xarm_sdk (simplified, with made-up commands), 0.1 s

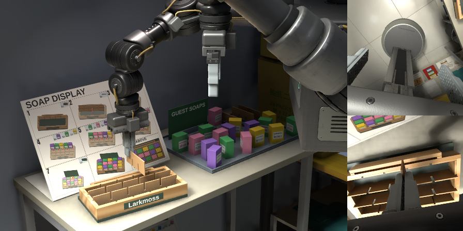R 570 -240 120, 0 0 -100, -80 -60 0, 2. L 313 50 429, 0 0 -100, 0 -100 0, 110. Base. Camera 259 1253 821, 11 -92 -36, -99 -11 -2
right.set_servo_cartesian([570.5, -240.1, 120.1, -180.0, 0.0, -53.3])
right.set_gripper_position(13)
left.set_servo_cartesian([313.0, 50.4, 428.6, -180.0, 0.0, 0.1])
left.set_gripper_position(850)
base.move(0.0, 0.0, 0.0)

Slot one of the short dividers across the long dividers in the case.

right.set_servo_cartesian([612.0, -184.2, 115.9, -179.5, -0.6, -54.3])
right.set_gripper_position(0)
left.set_servo_cartesian([312.9, 50.8, 427.8, -180.0, 0.0, 0.1])
